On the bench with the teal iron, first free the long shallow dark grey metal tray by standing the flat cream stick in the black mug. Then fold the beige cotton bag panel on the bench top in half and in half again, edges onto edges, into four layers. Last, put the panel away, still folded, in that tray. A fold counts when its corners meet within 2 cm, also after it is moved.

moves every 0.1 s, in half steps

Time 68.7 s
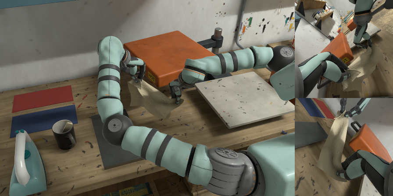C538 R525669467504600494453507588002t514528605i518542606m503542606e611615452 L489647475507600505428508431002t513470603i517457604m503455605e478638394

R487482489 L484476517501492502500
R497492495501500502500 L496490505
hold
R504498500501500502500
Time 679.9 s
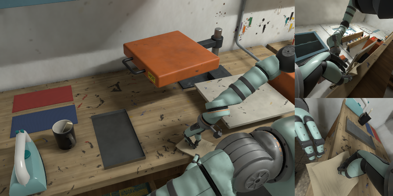C538 R543704437517598496404517520000t511535604i518538604m503540605e617615452 L545705415539550577477587455024t513478604i518442606m503442605e487655329

R500498507 L502514503
R501498506 L502512503500502500500
R500498507 L504512502
R499498506 L504512502
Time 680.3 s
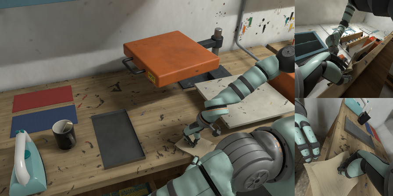C538 R542704440517598496404517520000t511535604i518538604m503540605e617615452 L545709416540550577477587456024t513479604i518442606m503442605e488658331

R500498504 L501512502
R500498504 L503508501
L503504501
hold
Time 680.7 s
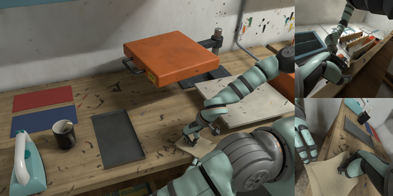C538 R542704440517598496404517520000t511535604i518538604m503540605e617615452 L545711417540550577477587456024t513479604i518442606m503442605e489659332

hold
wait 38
L499494494500502500500
L494490487500506500500
L492486486500508500500
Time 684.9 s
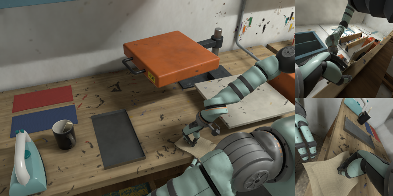C538 R542704440517598496404517520000t511535604i518538604m503540605e617615452 L544710415542550576476587456024t513479604i518442606m503442605e488658332

L493484488500508500500
L494482490500506500500
L495482491500504500500
L500486496
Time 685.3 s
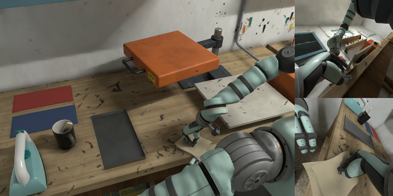C538 R542704440517598496404517520000t511535604i518538604m503540605e617615452 L542707413545550574474586457024t513479604i518442606m503442605e485653332

hold
hold
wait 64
R502494499
R502488499
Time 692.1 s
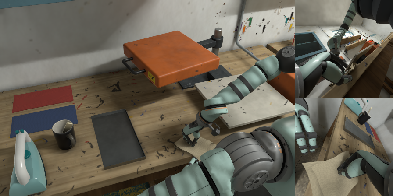C538 R542704440517598496404517520000t511535604i518538604m503540605e617615452 L542706413545550574474587457024t513479604i518442606m503442605e485653332

R503484498
R503482498
R503480498
R503478498t502505499i499500500m500500499
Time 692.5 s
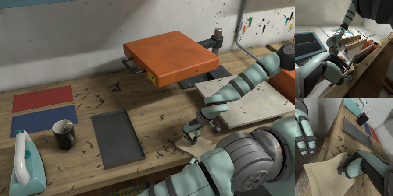C538 R542701440517598496404517520000t511535604i518538604m503540605e618613452 L542706413545550574474587457024t513479604i518442606m503442605e485653332

Rt502503500i499502501m500501500
R502494499t501502500i500502501
Rt501502499i500501500
hold
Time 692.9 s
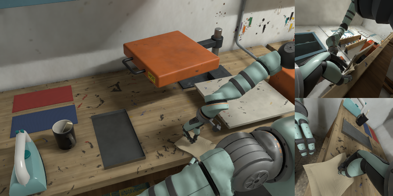C538 R542699440517598496404517520000t511535605i518541605m503542606e618612452 L542706413545550574474587457024t513479604i518442606m503442605e485653332

Rt501503499m500499499
Ri500498499
R501496497500506500500t501496500i500505501m500506500
R497494495499510498500t501483501i502518502m499519502
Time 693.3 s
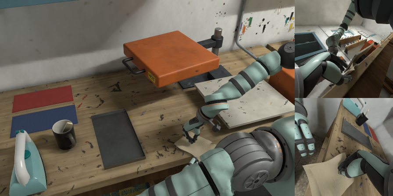C538 R542699440517598496404518522000t511535604i518542605m503543605e618611452 L542706413545550574474587457024t513479604i518442606m503442605e485653332

R495494491498514497500t501475500i501523501m500522501
R495494491498516497500t501478500i499519499m500521499
R492494491499516498500i498514498
R493494493501516497500
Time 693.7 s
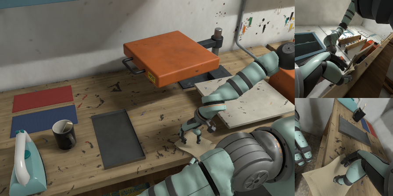C538 R540698439519598492407520532043t512511605i518565605m503567605e615611450 L542706413545550574474587457024t513479604i518442606m503442605e485653332

R495496491500516496500
R495496491498516497500i500501500
R495494491499514498500
R495494491499512498500
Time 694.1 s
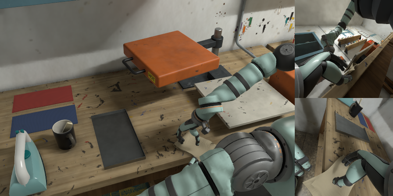C538 R538698437520597489412523542048t513509604i518570605m503569605e612611448 L542706413545550574474587457024t513479604i518442606m503442605e485653332

R497494495499510498500
R500496496501508497500
R501500497
R501504497
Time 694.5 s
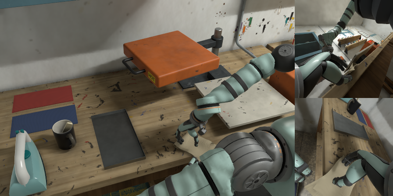C538 R537697436522597488416525548048t513509604i518569605m503569605e610611446 L542706413545550574474587457024t513479604i518442606m503442605e485653332

R503508498
R504508500
R502506499
R502506499
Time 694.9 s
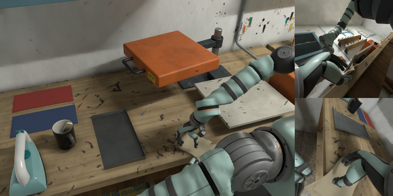C538 R537700436522597488416525548048t513509604i518569605m503569605e610612446 L542706413545550574474587457024t513479604i518442606m503442605e485653332

R502506499
R503506498
R503506498
R503504498
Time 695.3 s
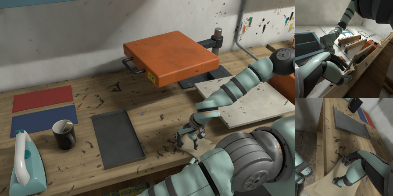C538 R537702436521597488416525548048t513509604i518569605m503569605e609614445 L542706413545550574474587457024t513479604i518442606m503442605e485653332

hold
Rm501501501
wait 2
Ri500501501 L516496507505500509500t500502500i500498500m500498500e501506509
L528496516509500515500
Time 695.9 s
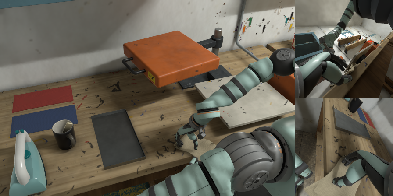C538 R537702436521597488416524548048t513509604i518569605m504569605e609614445 L543706414544550575472587459024t513479604i518442606m503442605e485653332

Rm500502501 L525498518507500512500t500502500
L517502516
L512502516
L511500519
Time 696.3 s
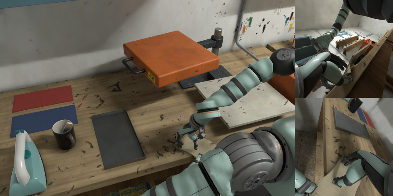C538 R537702436521597488415524548048t513509604i518569606m503569605e609614445 L547707417541550576467586461028t513480604i518440606m503440605e487657334

L511498519
Ri500501499 L513496518
Ri500502499 L513496518
Rm500502500 L509494515
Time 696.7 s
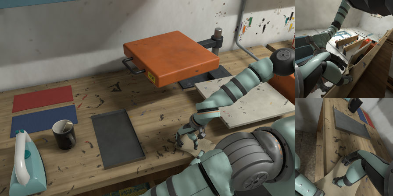C538 R537702436521597488415524548048t513509604i518569605m503569605e609614445 L550707422542550576468586461028t513481604i518440606m503440605e488660337

L510492513
L509492511
L507494507
L506494506
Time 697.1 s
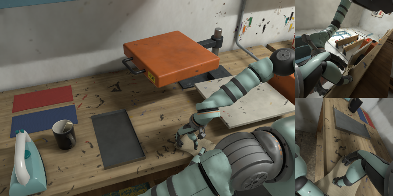C538 R537702436521597488415524548049t513509604i518570605m503569605e609614445 L551706425542550576468586461028t513481604i518440606m503440605e488661338

hold
Ri500501501m501502501
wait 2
Lt500495500i500506500m500506500
L501498497
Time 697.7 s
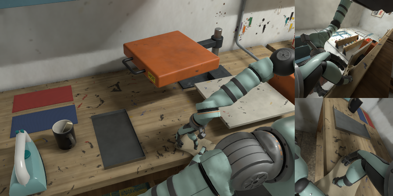C538 R537702436521597488415524548048t513509604i518569606m504569605e609614445 L551706425542550576467586461026t513480604i518441606m503441606e488661338

Li500506500m500506500
Rm500503500 L500498496t500496500i500506500m500506500
Lt500497500i500506500m500506500
L501498497t500496500i500506499m500506499
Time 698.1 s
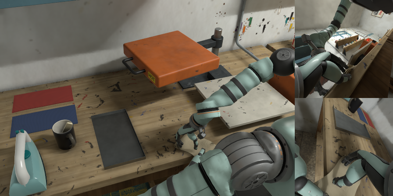C538 R537702436521597488415524548049t513509604i518569606m504570605e609614445 L551706425541550576468586461014t513475604i518448606m503448606e488660338

Ri500502499 L499500498t500496500i500507499m500506499
L498502497t500496500i500506500m500506500
Lt500496500
Ri500501500m500502501 L501500497t500494500i500505499m500502499
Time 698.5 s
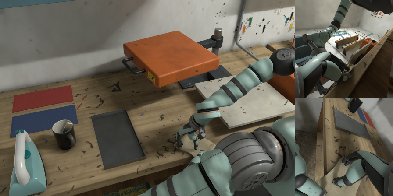C538 R537702436521597488416524548049t513509604i518570605m504570605e609614445 L550707424542550576468586461006t512473605i518456606m503453607e488660338

Lt500493499i500506498
Lt501496499i500503499m500504498
Lt501492498i499504499m500507498
Lt501490497i499505498
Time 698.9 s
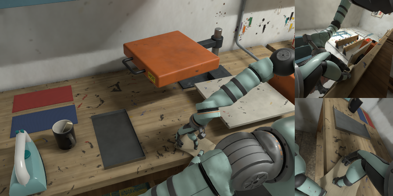C538 R537702436521597488416524548049t513509604i518570605m504570605e609614445 L550707424542550576467586461004t512472605i518458606m503452607e488660338

hold
Li499505498m501507497
Ri500500501
Rm499502501
hold
L502496499
L502492499
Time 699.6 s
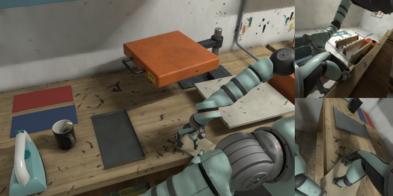C538 R537702436521597488415524548049t513509604i517569606m503570605e609614445 L550707424542550576468586462004t511471605i518458605m503452607e488660338

Rm500502500 L502488499
L502486499
L502486499
Ri500501499 L501486502
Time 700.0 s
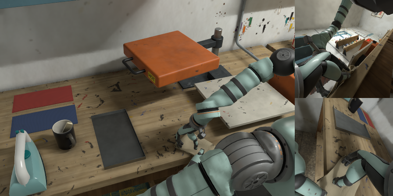C538 R537702436521597488415524548048t513509604i517569606m503570605e609614445 L550704424542550576467586461002t511470605i518458605m503455606e487659337

L499490503
L498492504
Ri501501500 L498494504
Rm501502501 L498496504
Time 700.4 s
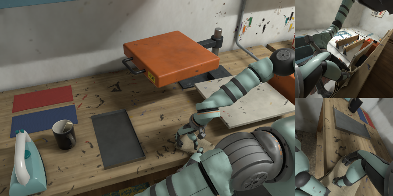C538 R537702436521597488415524548049t513509604i518570605m503570605e609614445 L549703425542550576468586461001t511470605i518458605m503455606e487658337

L496496505
L498498504
Rm500502501 L498498501
hold
